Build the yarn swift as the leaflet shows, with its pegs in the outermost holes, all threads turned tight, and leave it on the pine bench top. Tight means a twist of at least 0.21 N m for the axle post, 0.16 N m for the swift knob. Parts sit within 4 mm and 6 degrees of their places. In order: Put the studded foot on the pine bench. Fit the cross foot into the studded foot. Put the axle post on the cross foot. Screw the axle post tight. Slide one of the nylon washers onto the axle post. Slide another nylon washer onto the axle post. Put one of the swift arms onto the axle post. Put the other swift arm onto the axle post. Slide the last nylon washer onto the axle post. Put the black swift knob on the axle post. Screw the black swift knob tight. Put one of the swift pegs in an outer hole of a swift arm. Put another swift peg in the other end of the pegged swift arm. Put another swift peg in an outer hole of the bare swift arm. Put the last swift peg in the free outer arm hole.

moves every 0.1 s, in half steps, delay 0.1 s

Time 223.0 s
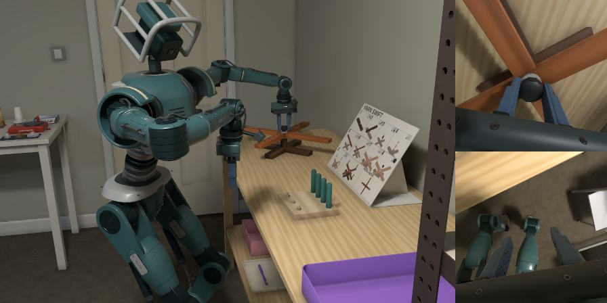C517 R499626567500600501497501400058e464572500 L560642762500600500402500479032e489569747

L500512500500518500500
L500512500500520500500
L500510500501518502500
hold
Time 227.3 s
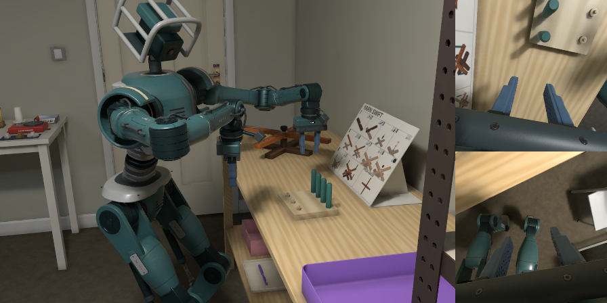C517 R499626567500600501497501400058e464573500 L569630637500600501401500483040e534592705

L506530422e518504436
L502544465
L502534495499500498500
hold
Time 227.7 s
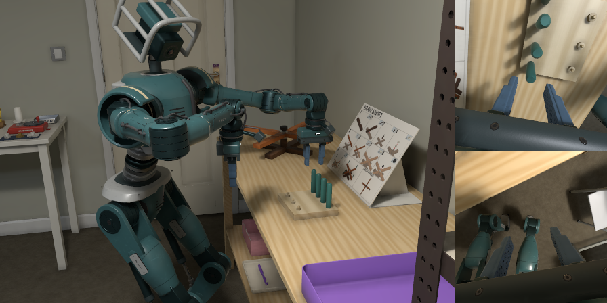C517 R499626567500600501497501400058e464572500 L569636623499600500402499482040e539593690

L500502500
hold
hold
hold
L500508500
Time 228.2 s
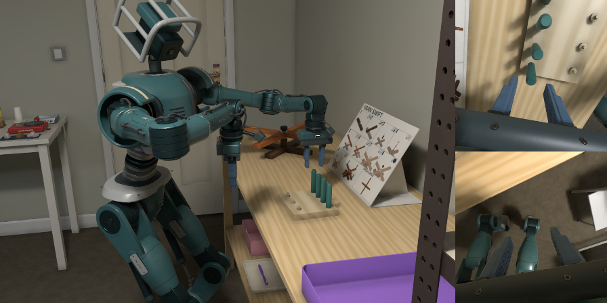C517 R499626567500600501497501400058e464572500 L570637623500600500402500482040e539593691

L500518500500498500500
L501530502
L500534500
L500538500
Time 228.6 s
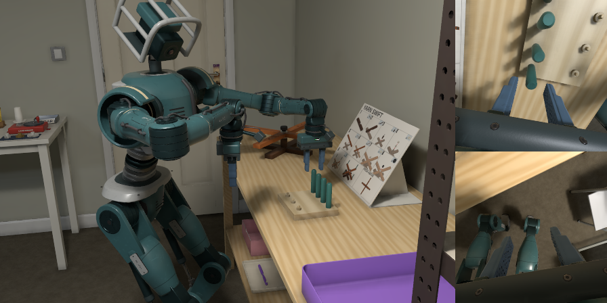C517 R499626567500600501497501400058e464572500 L570641623500600500402500482040e538595691

L500536500
L502528499
L500520500
L500510500
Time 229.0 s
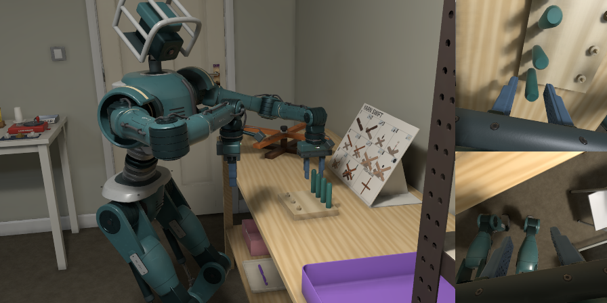C517 R499626567500600501497501400058e464572500 L570648623500600500402500482040e538598691

L500504500
L500500500
L500500500500500500460
hold
hold
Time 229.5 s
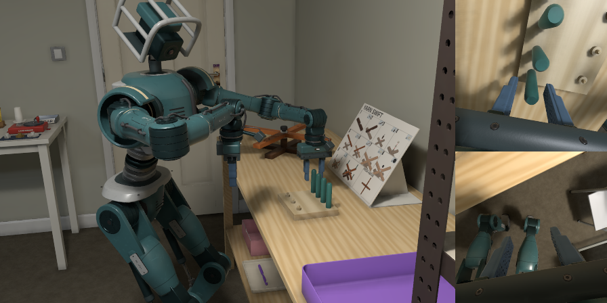C517 R499626567500600501497501400058e464572500 L570649623500600500402500482038e537599691

hold
hold
hold
hold
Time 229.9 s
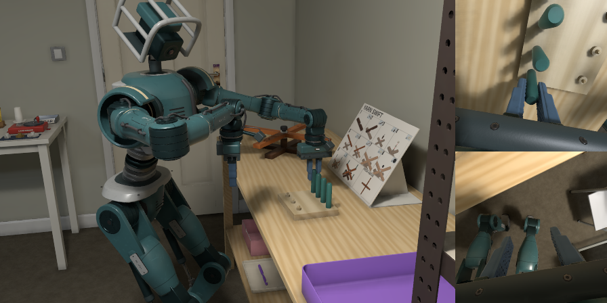C517 R499626567500600501497501400058e464572500 L570649623500600500402500482017e537599691

hold
L500490500
L500478500
L500464500
L498456501
L496448509500496500500
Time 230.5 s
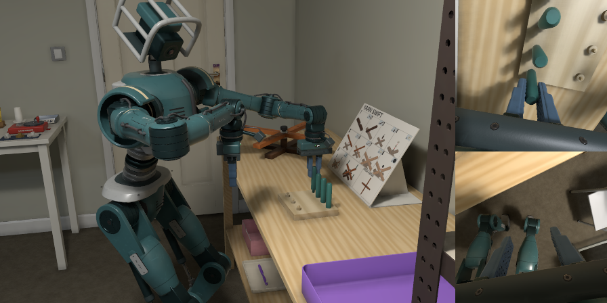C517 R499626567500600501497501400058e464572500 L570645623500600500402500482017e538597691

L491444525500492500500
L478452561500478500500
L464466598500462500500
L454476619501454502500e453486616
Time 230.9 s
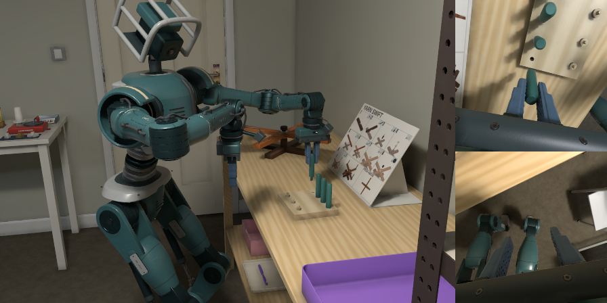C517 R499626567500600501497501400058e464572500 L568634629500600500403500475017e537593697

L455480624501452502500e444474613
L457480620501452502500
L455480621501452502500
L455480621501454502500
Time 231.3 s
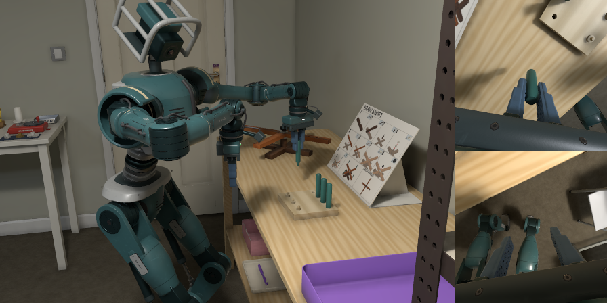C517 R499626567500600501497501400058e464573500 L559630653500600500417500444017e526589720

L455482621500454500500
L456482623500452500500
L458482622500450500500
L458484622501450502500
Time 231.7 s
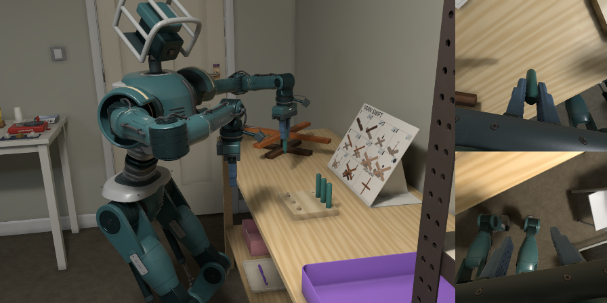C517 R499626567500600501497501400058e464572500 L550626679500600500441500419017e506580740

L458484622501450502500
L458484622500450500500
L457486624500448500500e381446515
L459486624500450500500e392458505
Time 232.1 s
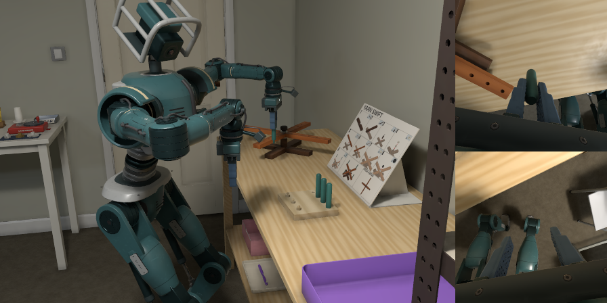C517 R499626567500600501497501400058e464572500 L541622704500600500473500404017e481566749

L462486624500450500500e408466497
L462488624501450502500e419470493
L463490623501450502500e434480492
L465490627500452500500
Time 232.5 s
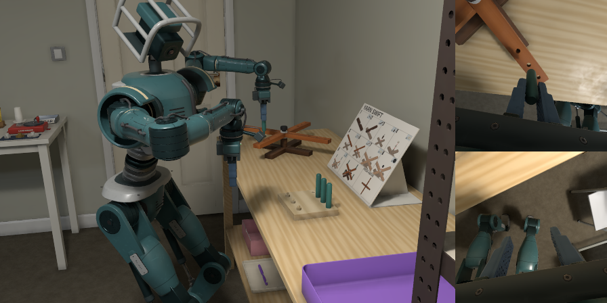C517 R499626567500600501497501400058e464572500 L533620730500600499510499400017e461558749

L468490623502454499500
L470492627502454499500
L470494627501456502500
L472496626501456502500
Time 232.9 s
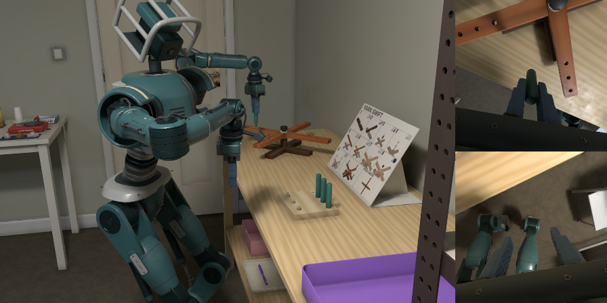C517 R499626567500600501497501400058e464572500 L527618756500600499543499410017e452555748

L473496625500454500500
L475498624502454499500
L475504620502456499500
L483524584503470501500
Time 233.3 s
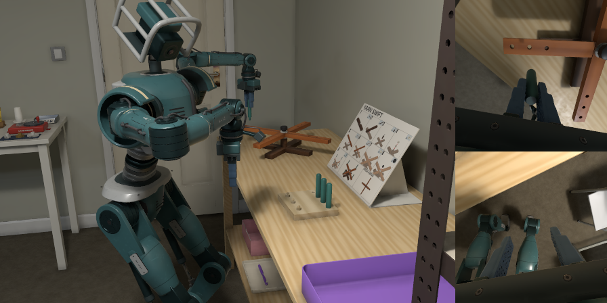C517 R499626567500600501497501400058e464572500 L521617782500600499570499428017e454556748

L494540540
L503532510501498502500
L503512501500500500500
hold
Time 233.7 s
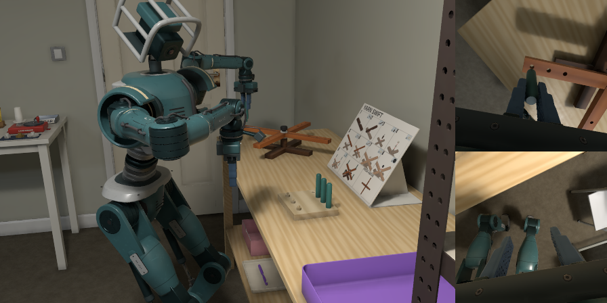C517 R499626567500600501497501400058e464572500 L519622794500600500579500438017e458559749

hold
L502510499
L502520499
L502524499
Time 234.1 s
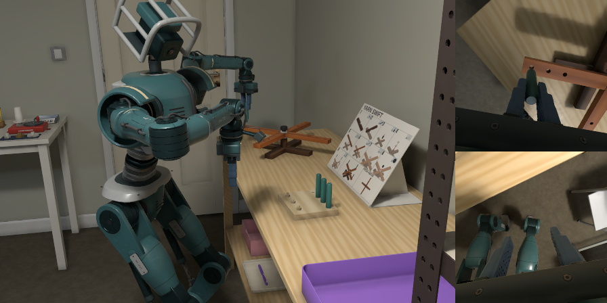C517 R499626567500600501497501400058e464572500 L519623794500600500579500438017e458559749

L500520500
L500514500
L500510500
L500508500
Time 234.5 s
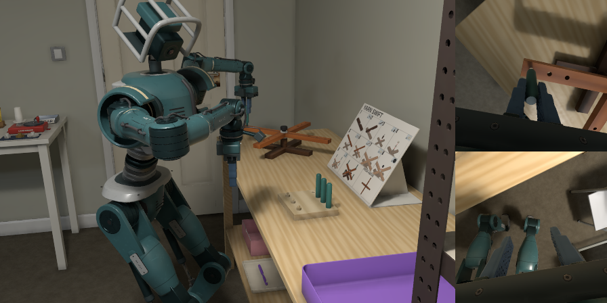C517 R499626567500600501497501400058e464572500 L519628794500600500579500438017e459560750

L500508500
L500508500
L500508500
L500506500
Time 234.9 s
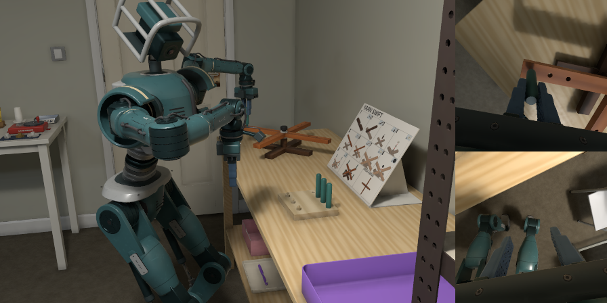C517 R499626567500600501497501400058e464572500 L519629794500600500579500438017e459561750

hold
hold
hold
L500502500
L499506498500498500500
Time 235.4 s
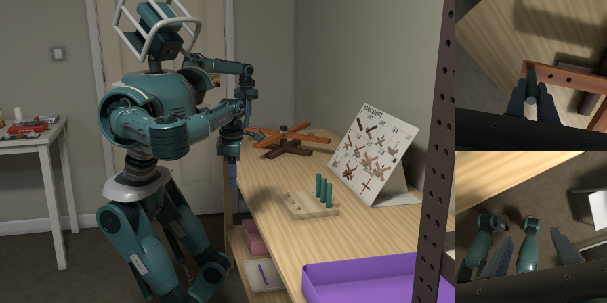C517 R499626567500600501497501400058e464572500 L519630794500600500579500438017e459561750

L499508498
L499508498
L499506498500498500500
L499504498
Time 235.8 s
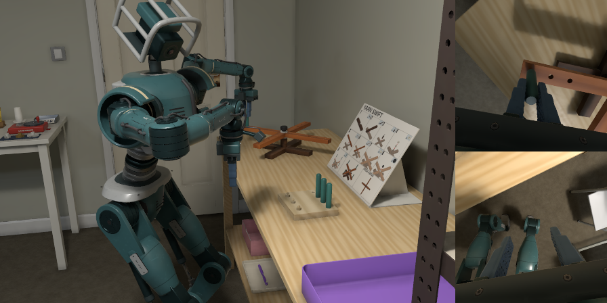C517 R499626567500600501497501400058e464572500 L519632793500600500579500439017e459561750

L499502498
hold
hold
hold
L500500500500500500523
